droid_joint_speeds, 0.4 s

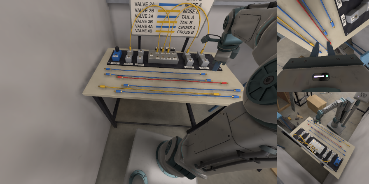R joints 18 -1 7 101 -16 64 -73, 486 -135 150, 22 -29 -93, 89 -33 32, 25. Torso joints 251. Base. Camera -4 168 454, 59 14 -79, 24 -97 0

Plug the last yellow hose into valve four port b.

[-0.02, -0.21, 0.02, 0.41, -0.44, -0.05, -0.29, 0.77, 0.000, 0.000, 0.000, 0.000]
